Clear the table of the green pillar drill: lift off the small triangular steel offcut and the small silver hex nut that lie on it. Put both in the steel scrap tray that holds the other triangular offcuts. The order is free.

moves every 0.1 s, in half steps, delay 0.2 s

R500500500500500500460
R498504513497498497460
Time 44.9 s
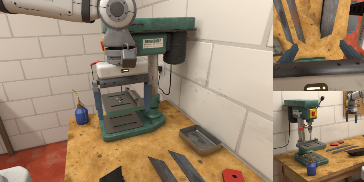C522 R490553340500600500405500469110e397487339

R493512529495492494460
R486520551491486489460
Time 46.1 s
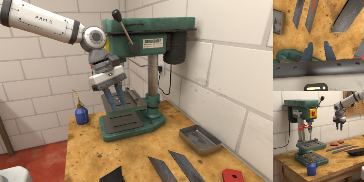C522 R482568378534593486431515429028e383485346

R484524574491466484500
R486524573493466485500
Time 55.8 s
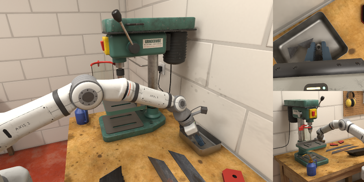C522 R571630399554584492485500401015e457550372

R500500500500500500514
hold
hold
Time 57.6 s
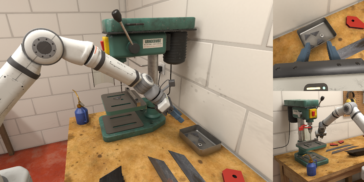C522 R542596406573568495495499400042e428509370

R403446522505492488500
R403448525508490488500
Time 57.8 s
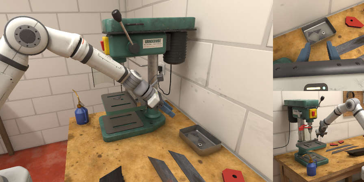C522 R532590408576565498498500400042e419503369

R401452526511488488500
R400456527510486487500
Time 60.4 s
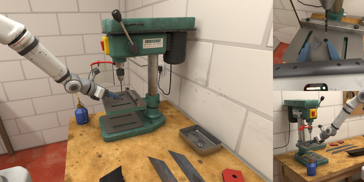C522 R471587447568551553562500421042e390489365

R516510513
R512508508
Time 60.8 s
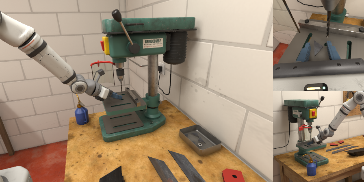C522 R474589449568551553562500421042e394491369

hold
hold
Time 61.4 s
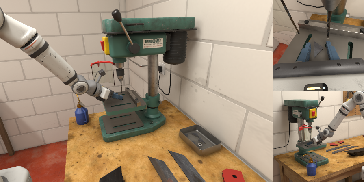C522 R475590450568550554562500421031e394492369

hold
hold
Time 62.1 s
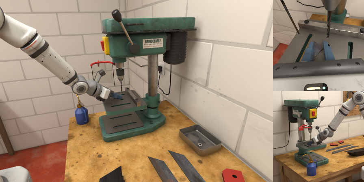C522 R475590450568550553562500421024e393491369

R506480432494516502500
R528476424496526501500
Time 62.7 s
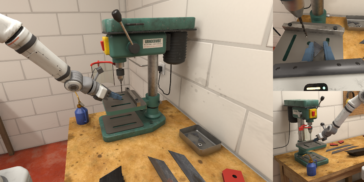C522 R480582431577552537544498410024e388488360

R598478448503540495500
R605490450500538497500
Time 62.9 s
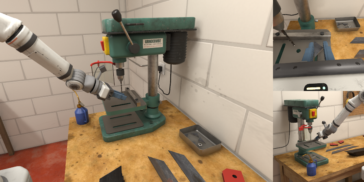C522 R488580426583549527532499405024e391488361

R607504453497534503500
R607522459494528508500
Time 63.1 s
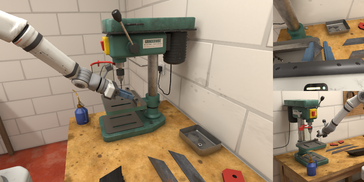C522 R498578420586548516519500402024e395490363

R606534465493524511500
R605544469496522514500
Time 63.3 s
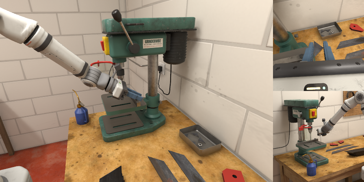C522 R509579415587550506507499400024e402493366

R603548473497520515500
R600552476499518514500
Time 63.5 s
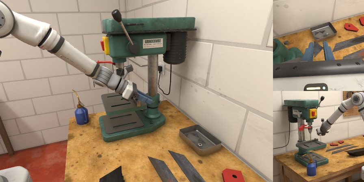C522 R519583412585553497499497400024e410498369

R598554477499516514500
R598558480502514514500
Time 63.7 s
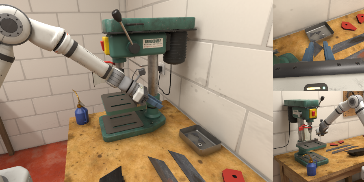C522 R529588409581558491492496400024e419503371

R598558480503512513500
R597562481505512512500
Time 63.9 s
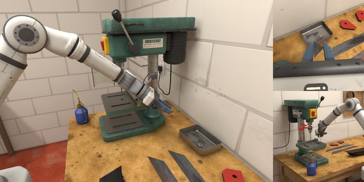C522 R539593406577562487487495401024e427510373

R595564482505510512500
R591568486505510512500
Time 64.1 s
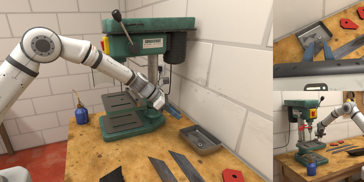C522 R547598404574565485484495401024e431514374

R588570486506508510500
R576570488506502510500
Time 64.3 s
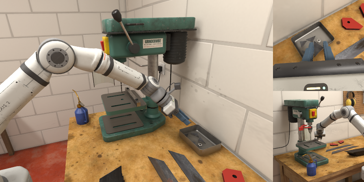C522 R559606402570570483480496402024e444528375

R563566491506498510500
R546560495505496506500
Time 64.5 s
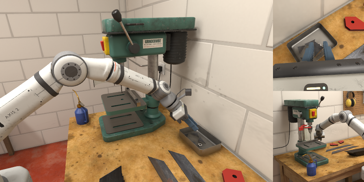C522 R567614400566573483477498403024e450539375

R530554498505496503500
R517542499
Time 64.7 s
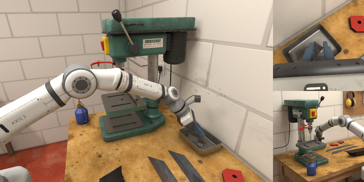C522 R573620399563576485478499402024e455548374

R509528498
R503516500
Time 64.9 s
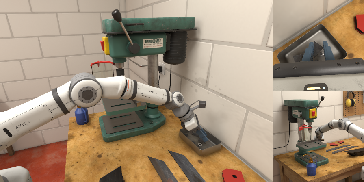C522 R575626399563577487479500402024e456552374

hold
hold
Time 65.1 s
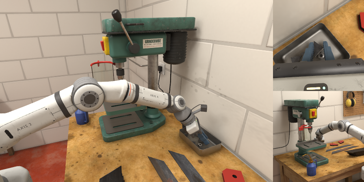C522 R576628399563576487479501402024e457554374

hold
R500500500500500500514
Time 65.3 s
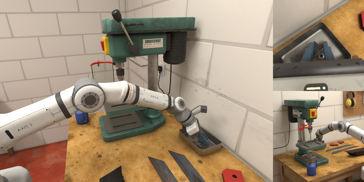C522 R576629399563576487479501402024e457554374

hold
hold
hold
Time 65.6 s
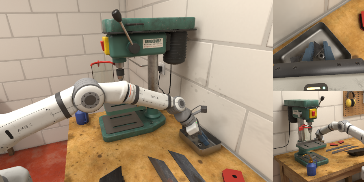C522 R576629399563576487479501402029e457554374

hold
hold
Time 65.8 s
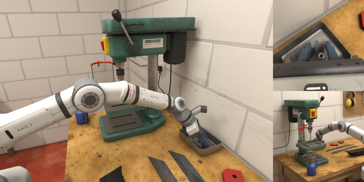C522 R576629399563576487479501402038e457554374

R497490500
R493472501
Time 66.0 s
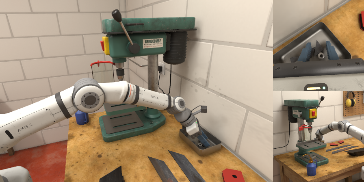C522 R576629399563576487479501402038e457554374

R483448499
R471432496
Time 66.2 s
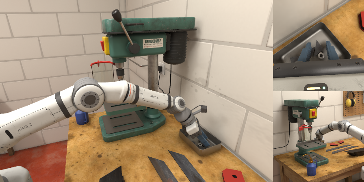C522 R576627399563576487479501402038e456552374

R459424492
R451418492
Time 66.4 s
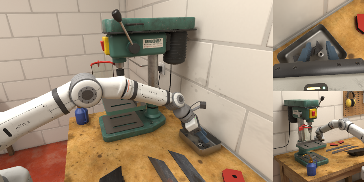C522 R573620399563576487480501402038e454545373

R448420491
R451428492498500501500
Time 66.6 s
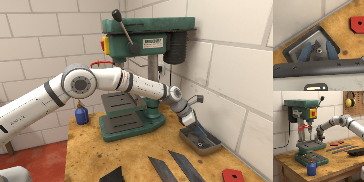C522 R568612398564576487480501402038e450536372

R459442492
R468454493
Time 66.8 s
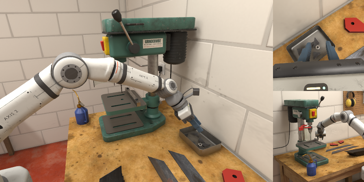C522 R563605397564576487480501402038e445528371

R478468495
R489484499
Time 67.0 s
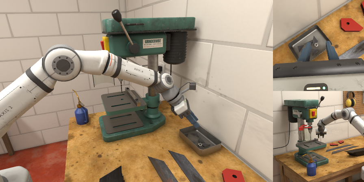C522 R560600397563576487480500402038e442523370

hold
hold
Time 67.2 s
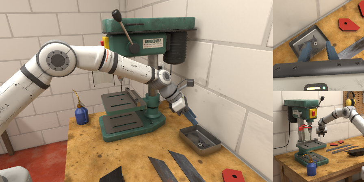C522 R558597396563576487480500402038e440521369

hold
hold
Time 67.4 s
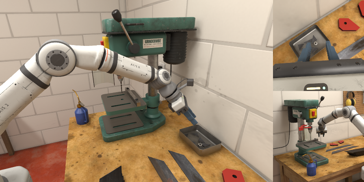C522 R559598397563576487480500402038e440521369

hold
hold
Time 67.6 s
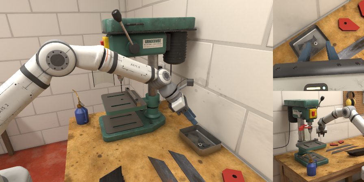C522 R559598397563576487480500402038e440521369

hold
hold
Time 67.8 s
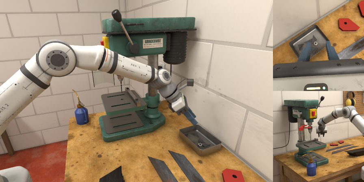C522 R559598397563576487480500402038e440521369

hold
hold
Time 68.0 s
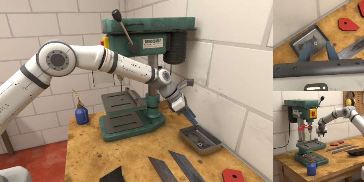C522 R559598397563576487480500402038e440521369

hold
hold
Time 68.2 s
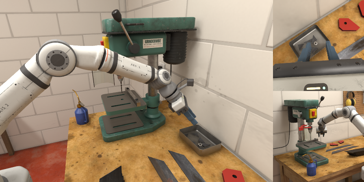C522 R559598397563576487480500402038e440521369

done
